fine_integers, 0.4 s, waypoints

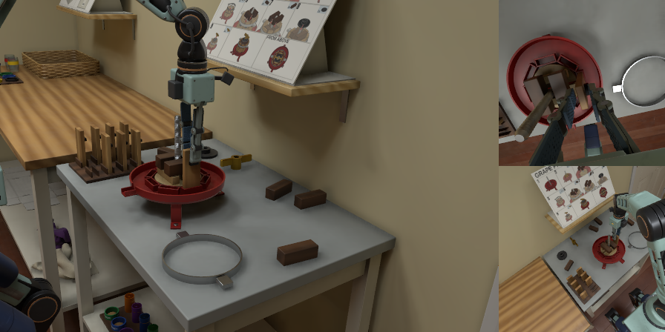R 484 -164 165, 0 1 -100, 5 -100 -1, 26. Base. Camera 19 -1106 550, 51 77 -37, 84 -54 5
48380,-16428,16493,-31340,-814,11,2605,0,0,0

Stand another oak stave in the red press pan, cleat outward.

47553,-15927,21161,-31398,-1607,10,2601,-10,-7,0
